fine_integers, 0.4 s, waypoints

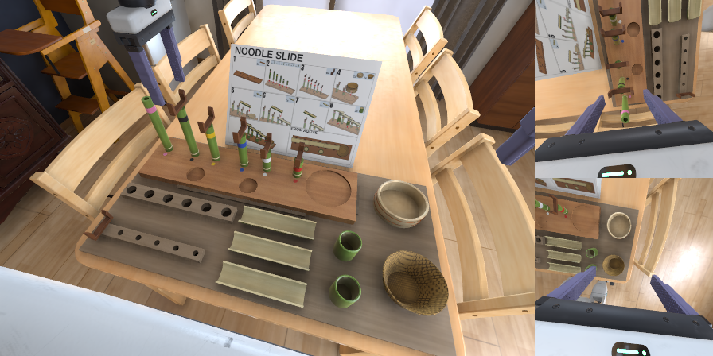R 409 -285 1073, 0 0 -100, 0 -100 0, 128. L 582 364 972, 0 0 -100, -100 0 0, 90. Base. Head 14 52. Camera 143 18 1279, 60 15 -79, 24 -97 0
40912,-28497,107338,-31411,3,-1,12800,58165,36395,97219,-22153,22256,-37,9000,0,0,0,2456,9068

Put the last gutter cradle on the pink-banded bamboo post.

40873,-28470,107349,-31412,2,-10,12800,50656,39515,98372,-22006,22421,40,9000,-16,-1,2,2474,9047
